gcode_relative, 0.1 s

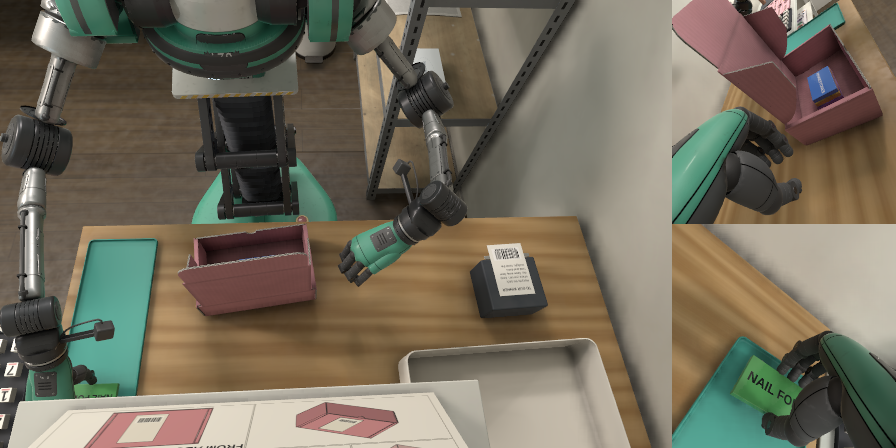R 689 -284 827, 2 0 -100, 100 -6 2, 45, tips 15 15 124, 21 75 125, 3 75 125, -13 74 122, -28 71 110. L 488 238 902, 4 -10 -99, -29 95 -11, 25, tips 15 -26 124, 21 -67 125, 4 -66 125, -13 -67 122, -28 -69 109. Base. Camera 776 121 1696, -42 9 -90, 10 99 5

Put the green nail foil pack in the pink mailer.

T1 G91 G1 X-19.6 Y8.1 Z8.3 A0.4 B0.7 C-0.5 S30.1
T2 G91 G1 X0.0 Y0.0 Z0.0 A0.0 B0.0 C0.0 S25.8
